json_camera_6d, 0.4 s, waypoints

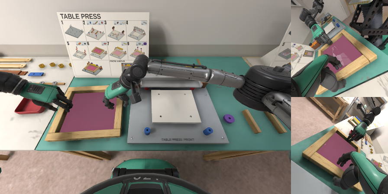R -119 36 473, 0 58 82, -100 6 -4, 41, tips 15 20 124, 24 76 125, 7 76 125, -10 40 66, -22 39 59. L -371 51 466, 0 58 82, -100 5 -4, 40, tips 15 -21 124, 24 -76 125, 7 -76 125, -10 -40 66, -21 -39 59. Base. Head 0 46. Camera 440, 0 -57 -82
{"right": {"position": [-0.119, 0.036, 0.473], "rotation": [0.069, 0.816, -0.574, -0.998, 0.058, -0.038], "gripper": 0.041, "thumb": [0.015, 0.020, 0.124], "index": [0.024, 0.076, 0.125], "middle": [0.007, 0.076, 0.125], "ring": [-0.010, 0.040, 0.066], "little": [-0.022, 0.039, 0.059]}, "left": {"position": [-0.371, 0.051, 0.466], "rotation": [0.064, 0.814, -0.577, -0.998, 0.052, -0.037], "gripper": 0.040, "thumb": [0.015, -0.021, 0.124], "index": [0.024, -0.076, 0.125], "middle": [0.007, -0.076, 0.125], "ring": [-0.010, -0.040, 0.066], "little": [-0.021, -0.039, 0.059]}, "base": [0.000, 0.000, 0.000], "head": [0.001, 0.808]}

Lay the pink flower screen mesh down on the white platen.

{"right": {"position": [-0.118, 0.041, 0.481], "rotation": [0.069, 0.817, -0.572, -0.998, 0.057, -0.040], "gripper": 0.042, "thumb": [0.015, 0.018, 0.124], "index": [0.024, 0.075, 0.125], "middle": [0.007, 0.075, 0.125], "ring": [-0.010, 0.040, 0.066], "little": [-0.021, 0.039, 0.059]}, "left": {"position": [-0.371, 0.056, 0.472], "rotation": [0.064, 0.816, -0.575, -0.998, 0.051, -0.039], "gripper": 0.042, "thumb": [0.015, -0.018, 0.124], "index": [0.024, -0.074, 0.125], "middle": [0.007, -0.075, 0.125], "ring": [-0.010, -0.040, 0.067], "little": [-0.021, -0.039, 0.060]}, "base": [0.000, 0.000, 0.000], "head": [0.001, 0.807]}
